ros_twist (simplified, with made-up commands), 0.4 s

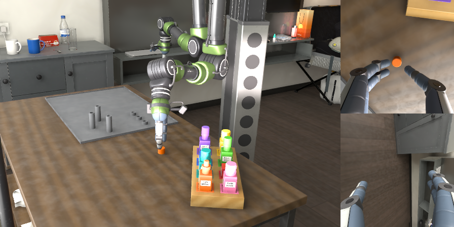R 225 -540 79, 26 -58 -77, 31 -71 63, 126, tips 0 -75 146, 12 74 147, -12 74 147. L 315 519 46, -1 -6 -100, 17 98 -6, 31, tips 0 24 146, 12 -23 147, -12 -24 146. Base. Camera 430 1628 574, -12 -92 -36, -99 12 2

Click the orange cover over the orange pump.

right_twist: {linear: {x: 0.000, y: 0.000, z: 0.000}, angular: {x: 0.00, y: 0.00, z: 0.00}}
right_gripper: {position: 0.126}
right_thumb: {thumb_x: 0.000, thumb_y: 0.000, thumb_z: 0.000}
right_index: {index_x: 0.000, index_y: 0.000, index_z: 0.000}
right_middle: {middle_x: 0.000, middle_y: 0.000, middle_z: 0.000}
left_twist: {linear: {x: -0.002, y: 0.001, z: -0.004}, angular: {x: 0.00, y: 0.00, z: 0.00}}
left_gripper: {position: 0.030}
left_thumb: {thumb_x: 0.000, thumb_y: 0.000, thumb_z: 0.000}
left_index: {index_x: 0.000, index_y: 0.000, index_z: 0.000}
left_middle: {middle_x: 0.000, middle_y: 0.000, middle_z: 0.000}
cmd_vel: {linear: {x: 0.000, y: 0.000}, angular: {z: 0.000}}
